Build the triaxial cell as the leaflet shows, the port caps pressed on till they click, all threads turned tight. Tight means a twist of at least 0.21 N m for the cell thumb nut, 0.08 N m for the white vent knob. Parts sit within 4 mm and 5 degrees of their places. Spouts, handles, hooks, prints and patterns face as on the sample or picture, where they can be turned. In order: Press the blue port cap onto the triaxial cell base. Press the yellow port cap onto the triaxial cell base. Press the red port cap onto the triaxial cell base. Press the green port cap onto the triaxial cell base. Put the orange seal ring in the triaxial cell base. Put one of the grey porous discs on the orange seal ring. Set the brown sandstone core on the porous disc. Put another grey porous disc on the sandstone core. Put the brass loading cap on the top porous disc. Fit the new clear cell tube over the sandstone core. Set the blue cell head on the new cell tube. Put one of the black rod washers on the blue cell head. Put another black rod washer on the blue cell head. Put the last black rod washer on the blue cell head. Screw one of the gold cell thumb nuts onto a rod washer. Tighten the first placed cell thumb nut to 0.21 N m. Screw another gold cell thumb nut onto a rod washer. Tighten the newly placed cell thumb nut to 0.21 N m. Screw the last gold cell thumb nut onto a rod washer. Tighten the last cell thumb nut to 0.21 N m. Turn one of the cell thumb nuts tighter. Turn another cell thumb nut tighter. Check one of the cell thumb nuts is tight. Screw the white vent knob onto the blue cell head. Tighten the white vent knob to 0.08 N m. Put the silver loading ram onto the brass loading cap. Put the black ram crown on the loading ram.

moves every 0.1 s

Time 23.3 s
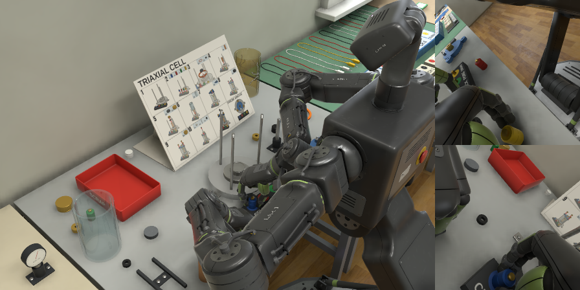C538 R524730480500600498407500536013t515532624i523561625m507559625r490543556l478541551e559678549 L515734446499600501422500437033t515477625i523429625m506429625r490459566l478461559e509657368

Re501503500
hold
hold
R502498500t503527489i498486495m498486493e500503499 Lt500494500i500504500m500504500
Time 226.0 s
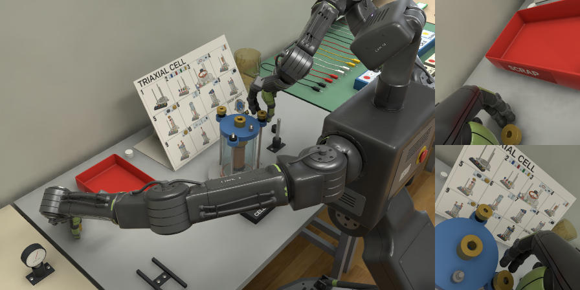C538 R530683519503600498434503575038t515520625i524572626m506573625r490541566l478539559e587615565 L405735461499600501533501406038t515480624i524427625m506427625r490460566l478461559e478666413

R502499500499457499500
R503499499499462499500
R502499499499468500500e520516521
R501499500499481500500
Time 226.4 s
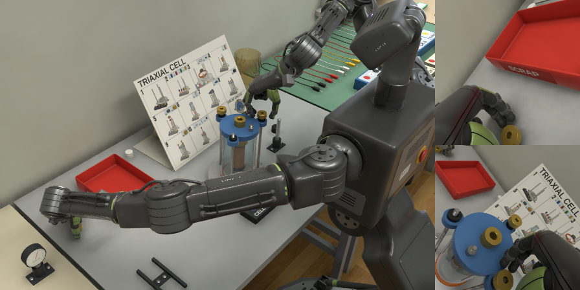C538 R530682519503600500404503526038t515520625i524572626m506573625r490541566l478539559e597622577 L405735461499600501533501406038t515480624i524427625m506427625r490460566l478461559e478666413

hold
hold
hold
R502499500500501500500t500505500i500494500m500495500
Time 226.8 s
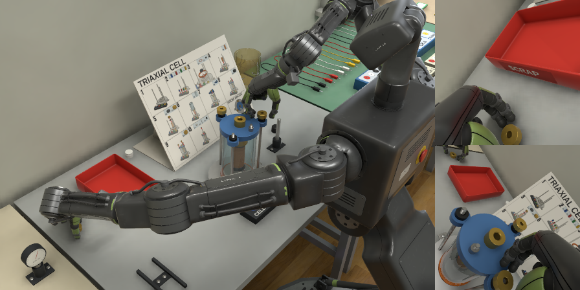C538 R530682520503600500402503521038t515520625i524572626m506573625r490541566l478539559e598623578 L405735461499600501533501406038t515480624i524427625m506427625r490460566l478461559e478666413

R502499500500503500500
R502499500501506500500t500506500i500494500m500495500
R501499500501509501500t500506500i500494500m500495500
R501499499501512501500t500506500i500494500m500495500
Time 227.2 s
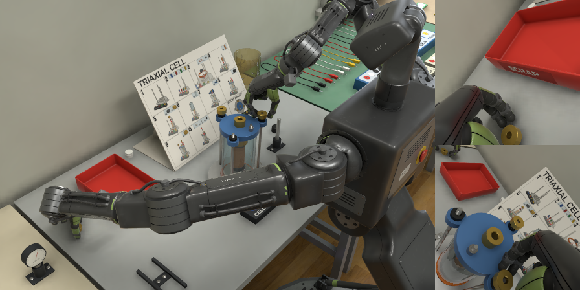C538 R530682519503600500404503529025t515526625i524566626m506567625r490541566l478539559e596622576 L405735461499600501533501406038t515480624i524427625m506427625r490460566l478461559e478666413

R502499500501514501500t500501500i500493500m500495500
R502500500501514500500t501503499i500497499m500499500
R502500500501513500500t502516495i498491497m500494497r500500499l501500499
R502500500501513500500t504530489i497486494m499488494r500500497l501500497
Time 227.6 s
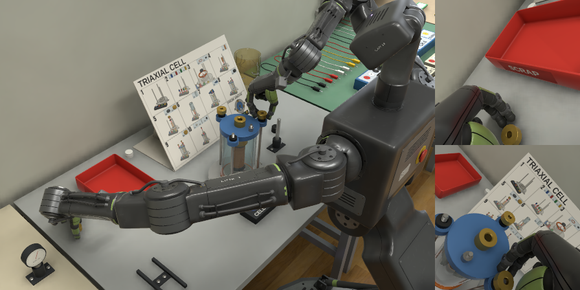C538 R530683519503600500412503548021t514527625i524563626m506565625r490541566l479539559e592619572 L405735461499600501533501406038t515480624i524427625m506427625r490460566l478461559e478666413

R502499500501514501500t505533487i497483494m499485493
R502499501501514501500t505528490i497485495m499487495r500500497
R503499502501514500500t507531488i497484494m500485494r500500497l501500498e491492487
R503499501501514500500t509534485i497483493m499484492l501501498
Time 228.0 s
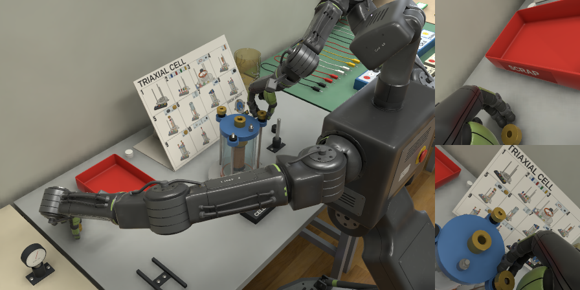C538 R530683519503600501424502565019t511529624i524562626m506564625r490540562l479539556e588616567 L405735461499600501533501406038t515480624i524427625m506427625r490460566l478461559e478666413

R503499501501514501500t510536485i497482493m499483492r500500497l500500498
R503499502501511500500t511535485l500500498
R502498501501507500500m500483492r500501497l500500498
R502498501500505500500t513535485i495482493l500501498
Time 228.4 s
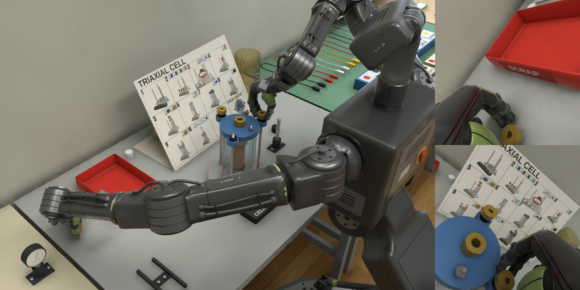C538 R530683519503600501435501576017t509530624i526561625m506564625r490540559l479540553e585614563 L405735461499600501533501406038t515480624i524427625m506427625r490460566l478461559e478666413

R502499502500505500500
R502499501500505500500m499482492r500501498l500501499
R502499500500498500500t515535484l500501499
hold
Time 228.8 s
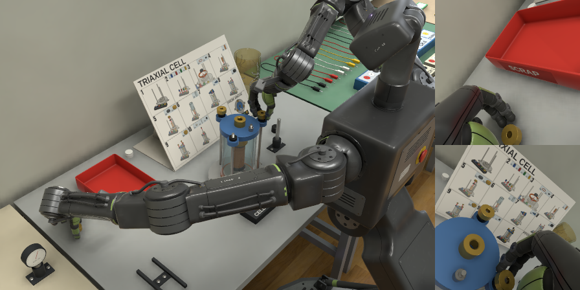C538 R530683519503600501437501578017t509530624i526561625m506564625r490542557l478541552e585614563 L405735461499600501533501406038t515480624i524427625m506427625r490460566l478461559e478666413

Ri495481492r499501499
hold
hold
R502499500500505500500t516535484r500501500
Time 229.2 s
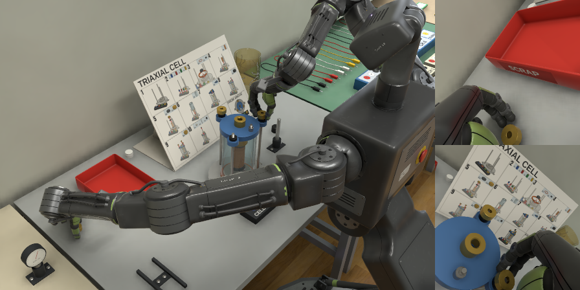C538 R530683519502600501436501577017t510530624i525562625m506564625r490542556l478542551e585614563 L405735461499600501533501406038t515480624i524427625m506427625r490460566l478461559e478666413

R502499501500509500500
R502499501501510500500
R502499500501510501500
R502499500500510501500t517535483i495480491
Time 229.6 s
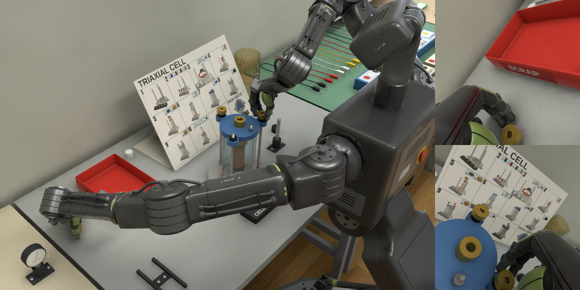C538 R530683519502600501448500585017t510530624i525562625m506564625r490543556l478542551e583613560 L405735461499600501533501406038t515480624i524427625m506427625r490460566l478461559e478666413

R501499500500510501500
R501499500501510500500
R501499500501510500500
R502499500500510501500
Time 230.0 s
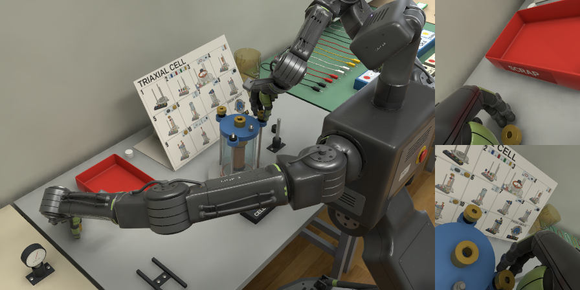C538 R529683519502600501460500592017t517530624i525561625m506565625r490543556l478542551e581613557 L405735461499600501533501406038t515480624i524427625m506427625r490460566l478461559e478666413

R502499501500510501500t517536483m500482491
R503499501501507500500t504531486m500481491
R506498498500504500500t490511495i498487495m500486493 Lt500499500
R506498495500503500500t490510496i498485495m499486494
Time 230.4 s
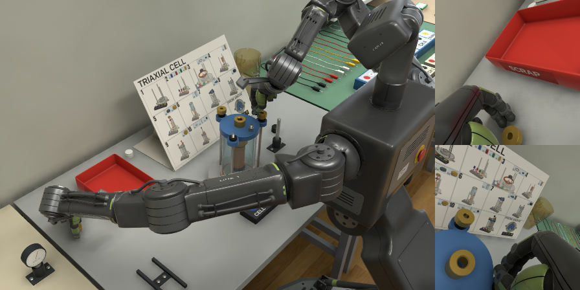C538 R529684520501600501469499595000t530553616i523557624m506560623r490543556l478542551e579613556 L405735461499600501533501406038t515480624i524427625m506427625r490460566l478461559e478665413

R506498495500503499500t490511495
R505498496500503500500t490512494i497484494m499485493
R506499496500503500500t490513493i496483493m499483492
R506499496500505500500t490514493i496483493
